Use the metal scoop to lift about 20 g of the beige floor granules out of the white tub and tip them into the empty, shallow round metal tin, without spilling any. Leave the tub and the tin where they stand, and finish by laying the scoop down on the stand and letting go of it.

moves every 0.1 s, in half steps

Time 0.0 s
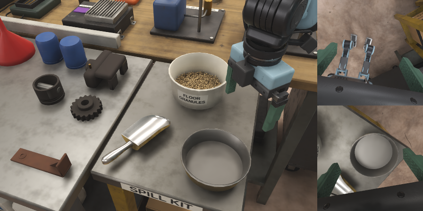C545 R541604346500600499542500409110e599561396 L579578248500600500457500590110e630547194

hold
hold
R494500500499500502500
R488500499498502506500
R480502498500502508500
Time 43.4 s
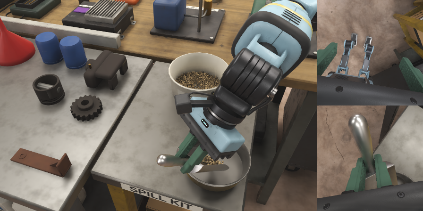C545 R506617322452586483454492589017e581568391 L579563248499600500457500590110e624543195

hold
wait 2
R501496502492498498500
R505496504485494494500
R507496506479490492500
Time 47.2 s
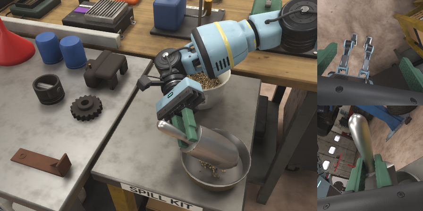C545 R511612331513514402436577503017e577581388 L579563247499600500457500590110e624543195

hold
hold
hold
hold
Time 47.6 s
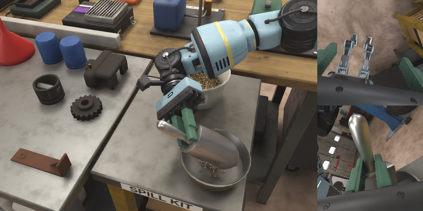C545 R511612332513514402437577503017e577581388 L579563247499600500457500590110e624543195

hold
hold
hold
R499488496504498501500
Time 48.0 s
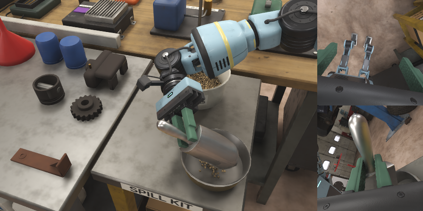C545 R511612332513514402437577503017e577581388 L579563248499600500457500590110e624543195

R500474492510498503500
R501464488517498507500
R501462488523496509500
R496464491527494508500
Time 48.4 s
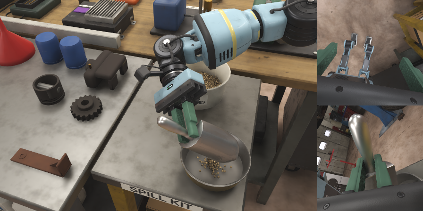C545 R511606329515527405433574510017e578576389 L579563248499600500457500590110e624543195

R490470493531494509500
R484480499532494511500
R479492507532494511500
R475502516533496509500
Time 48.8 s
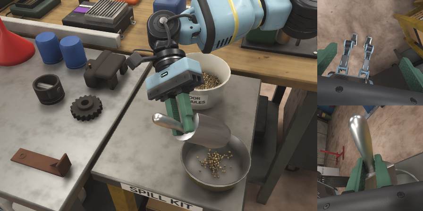C545 R508601329516547413428565522017e575569385 L579563247499600500457500590110e624543195

R471510521535496510500
R471514523534494512500
R470518525534494512500
R468520524534494512500
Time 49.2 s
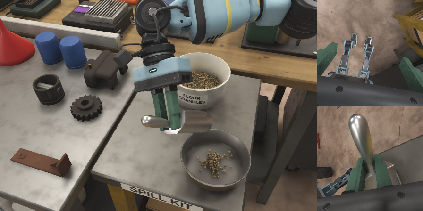C545 R501604335514571431421550535017e571564376 L579563247499600500457500590110e624543195

R469522527535494510500
R469524527535494510500
R469528528534494512500
R468530530534494512500
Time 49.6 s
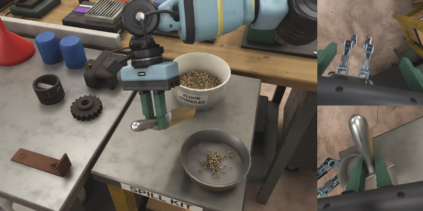C545 R494610341511588453416533542017e566562367 L579563247499600500457500590110e624543195

R470530533534494512500
R470532533535494510500
R470534533535494510500
R470542533534494512500
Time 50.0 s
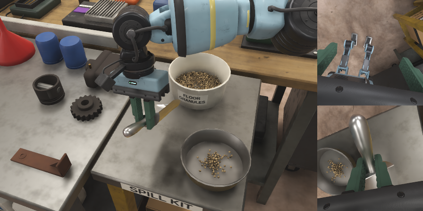C545 R488617348505597477411515544017e562563359 L579563248499600500457500590110e624543195

R472548532534494512500
R477556529534496512500
R481562524532496511500
R486564519528494510500e494512498
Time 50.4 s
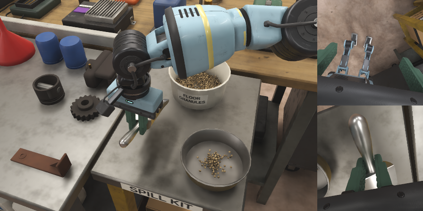C545 R482629355497600503409496542017e561565356 L579563248499600500457500590110e624543195

R489560516524496509500e494514498
R493550510517498507500e497512497
R496538505512498503500
R499526502508498502500
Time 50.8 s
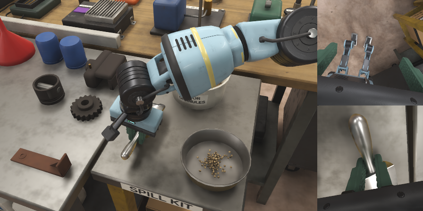C545 R481640357492598516409487538017e560568355 L579563248499600500457500590110e624543195

R500516500504500501500
hold
R500502500
hold
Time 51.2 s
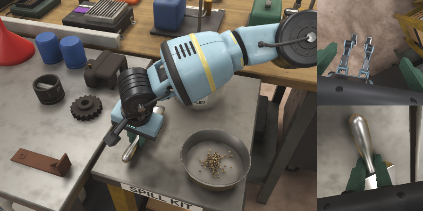C545 R481643357492598519409485537017e560569354 L579563248499600500457500590110e624543195

hold
R500502500500500500521
hold
hold
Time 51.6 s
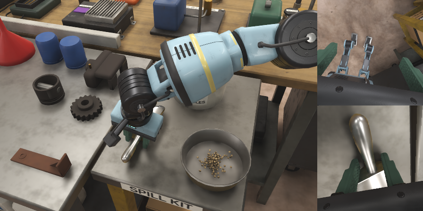C545 R481643357492598519409485537038e560569354 L579563248499600500457500590110e624543195

hold
R500496500500500500507
R501484496
R504470495500500500522
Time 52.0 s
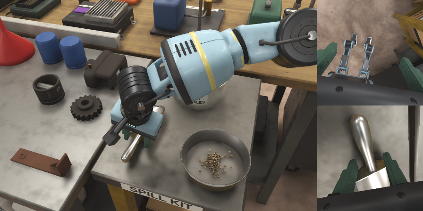C545 R481641357492598519408485537052e560568354 L579563248499600500457500590110e624543195

R504452493
R504436493502500501511
R504422493
R504418495500500500500
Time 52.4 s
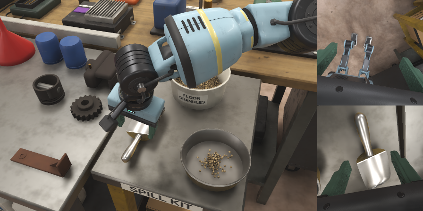C545 R482629355491598519409484537070e562560355 L579563248499600500457500590110e624543195

R503426497
R502444499
R500470500
R500490500
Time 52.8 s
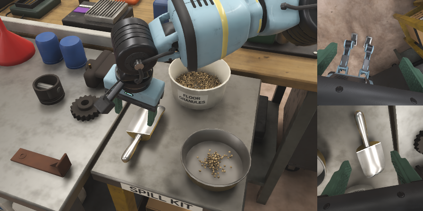C545 R482616355491598519409484537070e563555354 L579563247499600500457500590110e624543195

R500500500
hold
hold
hold
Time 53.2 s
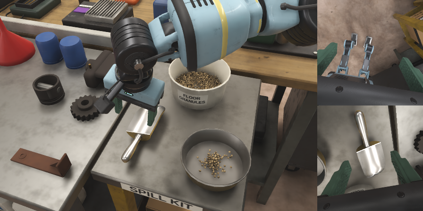C545 R482616355491598519409484537070e563555354 L579563248499600500457500590110e624543195

hold
hold
hold
hold
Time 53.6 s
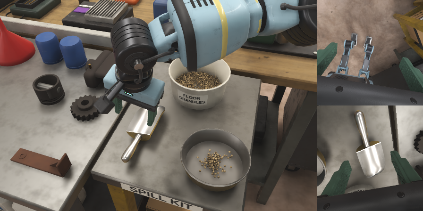C545 R482616355491598519409484537070e563555354 L579563248499600500457500590110e624543195

done
